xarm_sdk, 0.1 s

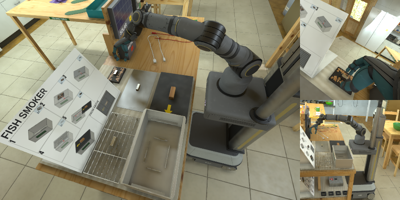R 642 57 145, -2 35 -94, 100 1 -1, 29, tips 13 18 105, 20 60 106, 5 61 105. Base. Camera 297 622 655, 20 -55 -81, -96 -27 -6
arm.set_servo_cartesian([641.7, 57.4, 145.4, -179.1, -20.5, 90.5])
arm.set_gripper_position(307)
arm.move_thumb(12.8, 18.4, 104.6)
arm.move_index(19.9, 59.6, 105.6)
arm.move_middle(5.2, 60.6, 105.4)
base.move(0.0, 0.0, 0.0)

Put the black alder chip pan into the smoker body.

arm.set_servo_cartesian([686.7, 57.0, 98.9, -180.0, -19.8, 90.3])
arm.set_gripper_position(159)
arm.move_thumb(13.8, 31.4, 101.6)
arm.move_index(18.9, 52.6, 103.6)
arm.move_middle(5.2, 52.5, 103.4)
base.move(0.1, 0.0, 0.0)
